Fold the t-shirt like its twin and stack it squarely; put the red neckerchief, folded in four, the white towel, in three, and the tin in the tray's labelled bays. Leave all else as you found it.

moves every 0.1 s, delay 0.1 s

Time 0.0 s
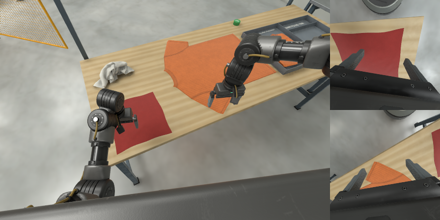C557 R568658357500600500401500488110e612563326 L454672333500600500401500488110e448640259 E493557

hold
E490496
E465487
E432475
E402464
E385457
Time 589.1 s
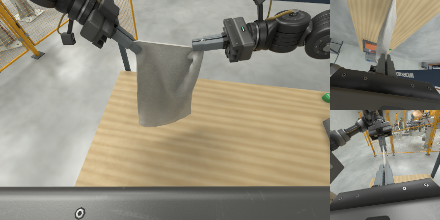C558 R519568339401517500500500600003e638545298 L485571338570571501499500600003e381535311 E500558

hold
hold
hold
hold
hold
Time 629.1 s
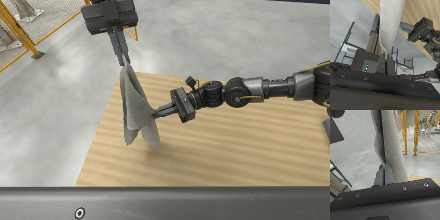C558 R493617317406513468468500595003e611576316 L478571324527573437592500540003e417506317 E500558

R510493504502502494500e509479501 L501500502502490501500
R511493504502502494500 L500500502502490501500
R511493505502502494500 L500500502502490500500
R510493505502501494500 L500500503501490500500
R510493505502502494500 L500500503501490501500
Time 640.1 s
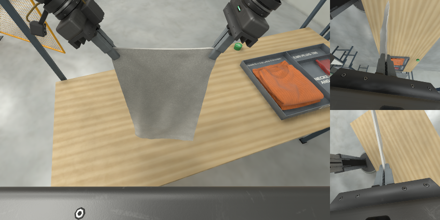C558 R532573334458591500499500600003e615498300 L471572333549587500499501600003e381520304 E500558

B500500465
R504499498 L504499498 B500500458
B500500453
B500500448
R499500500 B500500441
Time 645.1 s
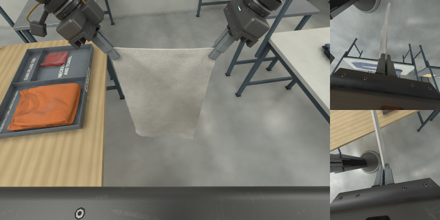C558 R532572334457590500499500600003e615498300 L471572333549587500499500600003e381520307 E500558

B561500499
B564500499
B564500499
B566500499
B568500499
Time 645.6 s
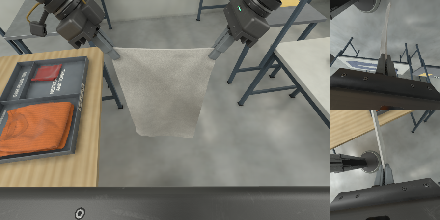C558 R532573334457590500499500600003e615498299 L471572333549587500499500600003e381520306 E500558

B570500499
B570500499
B572500499
B572500499
B572500499
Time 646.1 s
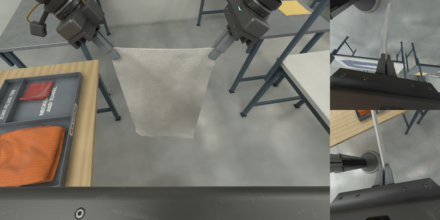C558 R532573334457590500499500600003e615498295 L471572333549587500499500600003e381520302 E500558

B573500499
B572500499
B573500499
B571500499
B572500499
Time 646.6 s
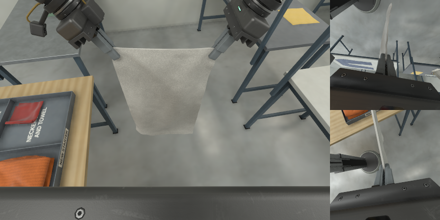C558 R532573334457590500499500600003e615498299 L471572333549587500499500600003e381520306 E500558

B570500499
B571500499
B568500499
R500499499 B568500499
B566500499
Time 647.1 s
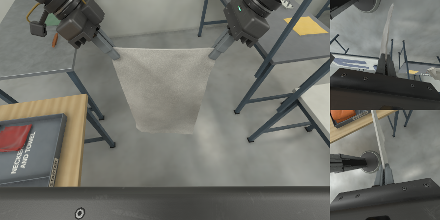C558 R531573334457590500499500600003e615498295 L471572333549587500499500600003e381520302 E500558

B565500499
B562499499
B561499499
B559500500
B556500501
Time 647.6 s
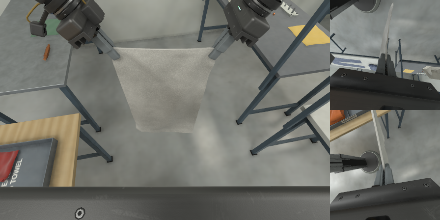C558 R531572334457590500499500600003e615498299 L471572333548587500499500600003e381520306 E500558

B552500500
B552500499
B548500499
B545500499
B542500500
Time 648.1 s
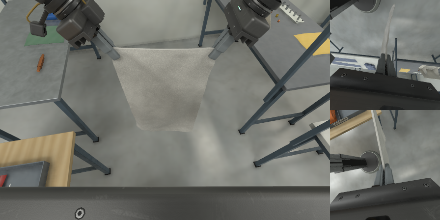C558 R531573334457590500499500600003e615498299 L471572333549587500499500600003e381520306 E500558

B539500500
B536500499
B533500499
B529500500
B525500500
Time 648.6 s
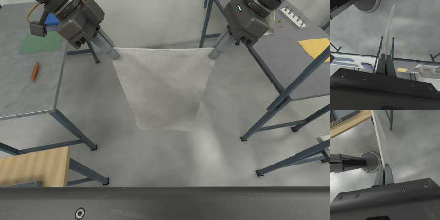C558 R531573334457590500499500600003e615498297 L471572333549587500499500600003e381520304 E500558

B523500500
B519500500
B515500500
B511500500
B507500500
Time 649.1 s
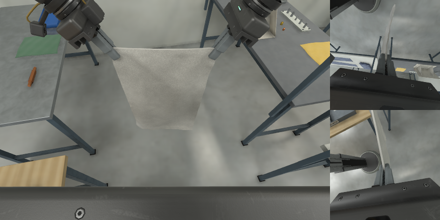C558 R531573334457590500499500600003e615498298 L471572333549587500499500600003e381520305 E500558

B504500500
B501500502
B501500507
B502500514
B503500520
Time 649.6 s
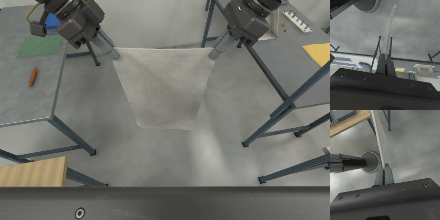C558 R531572334457590500499500600003e614498300 L471572333548588500499500600003e381520307 E500558

B504500526
R498500501 L498500501 B505500533
L498500500 B506500538
B507500545
B507500549
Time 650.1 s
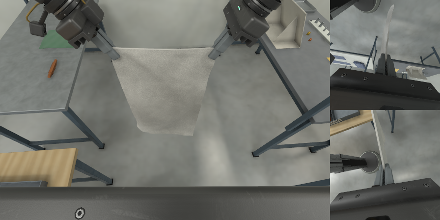C558 R531572334457590500499500600003e616498297 L471572333548587500500500600003e383520308 E500558

B508500555
R499500500500499500500 L499500500500499500500 B510500559
L498500500 B510500564
B511500569
B511501572
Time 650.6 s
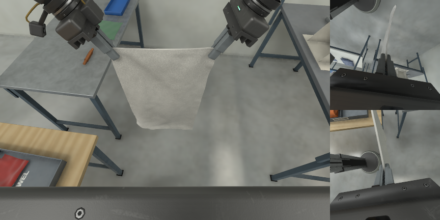C558 R531573334457590500499500600003e616498295 L470572333548587500499500600003e383520308 E500558

R498499499 B512501575
B512501578
B513501579
B513501581
B513501583
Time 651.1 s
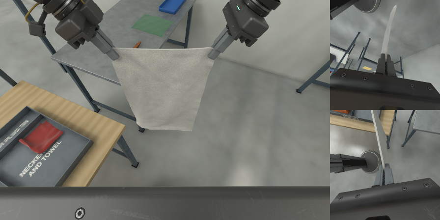C558 R531572334457590500499500600003e614498299 L470572333548587500499500600003e381520306 E500558

B513501583
B513501584
B513501583
B513501583
B513501583
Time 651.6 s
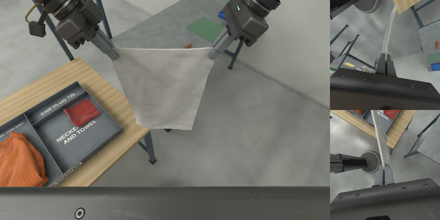C558 R531573334457590500499500600003e614498299 L470572333548587500499500600003e381520306 E500558

B513501580
B513501578
B512501575
B511501571
B511501569
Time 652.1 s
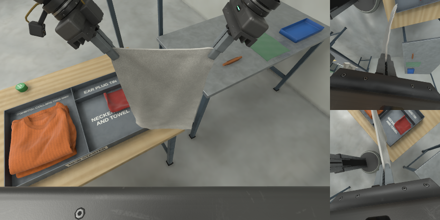C558 R531573334457590500499500600003e617498295 L470572333548587500499500600003e383520308 E500558

B510501565
B509501559
B509501555
B508501550
R502500499 B507500545
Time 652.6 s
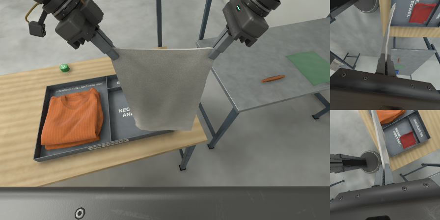C558 R531573334457590500499500600003e615498299 L470572333549587500499500600003e381520306 E500558

L501499499 B506500539
L501499499 B505500533
B504500527
B504500521
L501500500 B503500514
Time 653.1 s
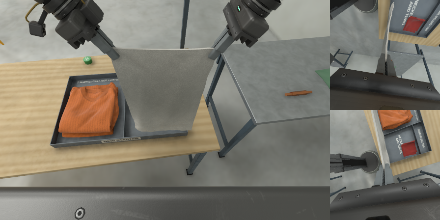C558 R531573334457590500499500600003e615498299 L471572333549587500499500600003e381520306 E500558

R502500500 L502500500 B501500508
hold
hold
hold
R500499499
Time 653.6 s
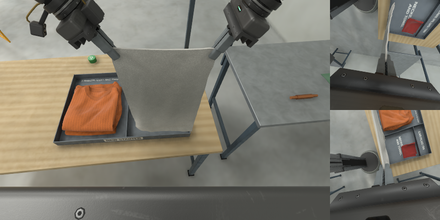C558 R532573334457590500499500600003e615498299 L471572333548587500499500600003e381520306 E500558

hold
hold
hold
hold
hold
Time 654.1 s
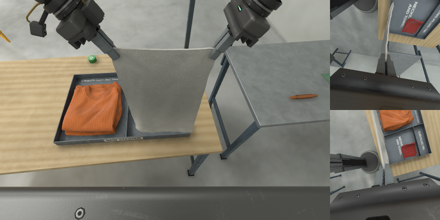C558 R532572334457590500499500600003e615498299 L471572333548587500499500600003e381520306 E500558

hold
hold
hold
hold
hold
hold
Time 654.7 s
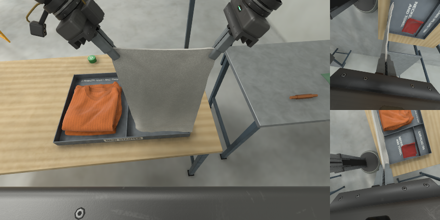C558 R532572334457590500499500600003e615498299 L471572333548587500499500600003e381520306 E500558

hold
hold
hold
hold
hold
hold
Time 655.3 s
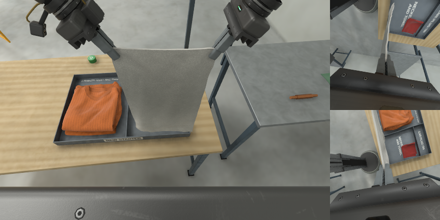C558 R532572334457590500499500600003e615498299 L471572333548587500499500600003e381520306 E500558

hold
R499500502 L499500502
R497500505 L497500504
R495501509500499500500 L495500508500499500500
R494501512 L494501511500498500500
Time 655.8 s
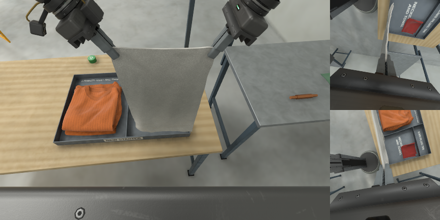C558 R530573336457590500498500600003e613498301 L470572335548587500499500600003e381520306 E500558

R493501515500498500500 L493501513
R492501518 L492501514500498500500
R491501519 L491501515
R491501518500499500500 L491501515501498500500
R491501518500498500500 L491501515501498500500
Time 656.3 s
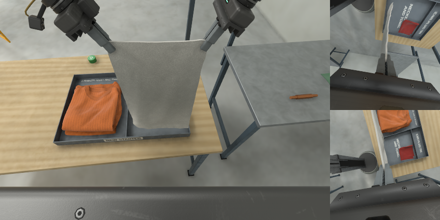C558 R526573345457590498496500600003e606499306 L466573342549587502496500600003e381521306 E500558

R491501518501498500500 L492501515500498500500
R491501519501498500500 L492501516500498500500
R492502518 L493502516500498500500
R494503518500499500500 L494503516
R495504518500499500500 L495504517500498500500
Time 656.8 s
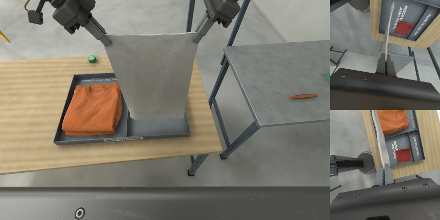C558 R522574355458591497493500600003e598501311 L461574351549587503494500600003e382521307 E500558

R496506519 L496506517
R497508518 L497508517
R498508518 L498508518
R499509518 L499508518
R499509518 L499509518501500501500
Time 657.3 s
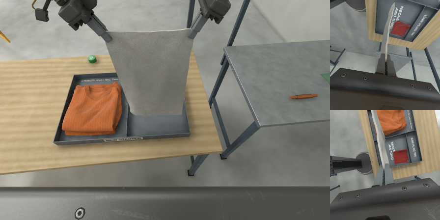C558 R520578364458591497493500600003e592504315 L460578360549587503493500600003e386523311 E500558

R499509518 L499509518
R499508516 L499508516e508500505
R499507513 L499507513e507500504
R500505510 L499505510e505501503
R500503506 L500504506
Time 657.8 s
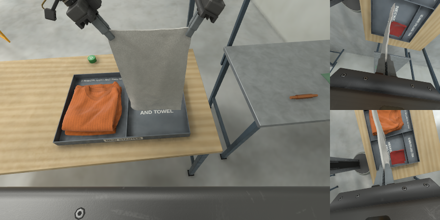C558 R520582372458591497493500600003e586508319 L460582368548588504493500600003e390523314 E500558

R500501503 L500501503
L500500501
hold
hold
hold
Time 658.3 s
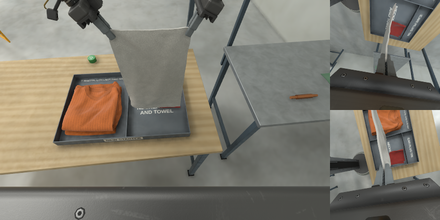C558 R520583373458591497493500600003e585508319 L460582369548588504493500600003e391524314 E500558

hold
hold
hold
hold
hold
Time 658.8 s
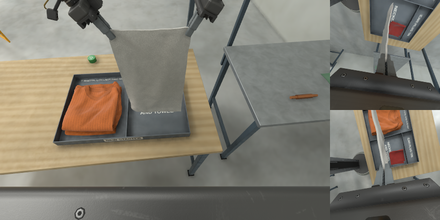C558 R520583373458591497493500600003e585508319 L460582369548588504493500600003e391524314 E500558

hold
hold
hold
hold
hold
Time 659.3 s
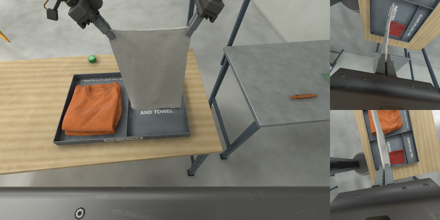C558 R520583373458591497493500600003e585508319 L460582369548588504493500600003e391524314 E500558

hold
hold
hold
hold
hold
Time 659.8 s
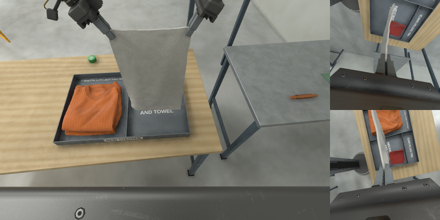C558 R520583373458591497493500600003e585508319 L460582369548588504493500600003e391524314 E500558

hold
hold
hold
hold
hold
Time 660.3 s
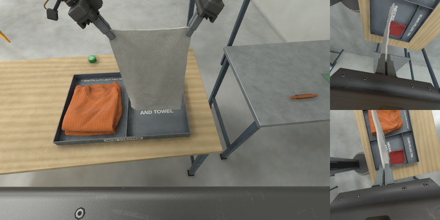C558 R520583373458591497493500600003e585508319 L460582369548588504493500600003e391524314 E500558

hold
hold
hold
hold
hold
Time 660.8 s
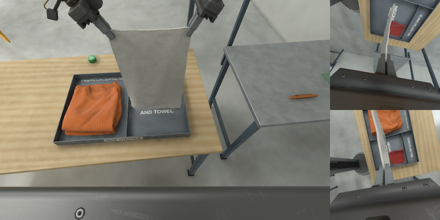C558 R520583373458591497493500600003e585508319 L460582369548588504493500600003e391524314 E500558

hold
hold
hold
hold
hold
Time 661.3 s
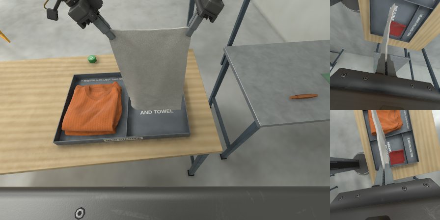C558 R520583373458591497493500600003e585508319 L460582369548588504493500600003e391524314 E500558

hold
hold
hold
hold
hold
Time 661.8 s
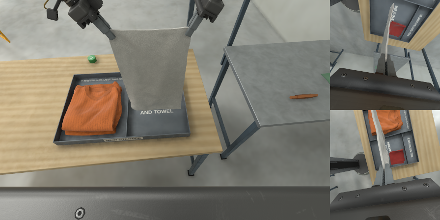C558 R520583373458591497493500600003e585508319 L460582369548588504493500600003e391524314 E500558

hold
hold
hold
hold
hold
